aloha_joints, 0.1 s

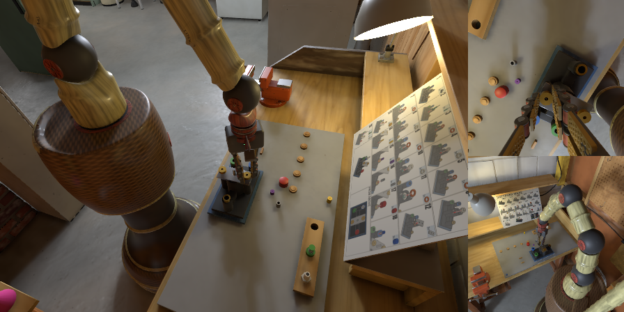R joints 42 13 40 98 0 28 -122, 396 -328 918, 0 0 -100, -99 17 0, 23. Torso joints 291. Base. Camera 244 -775 1522, 17 65 -74, 94 -34 -8
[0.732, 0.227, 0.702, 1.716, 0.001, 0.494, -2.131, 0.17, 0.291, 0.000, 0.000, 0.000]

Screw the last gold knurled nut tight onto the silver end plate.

[0.732, 0.228, 0.702, 1.715, 0.002, 0.495, -1.696, 0.10, 0.290, 0.000, 0.000, 0.000]
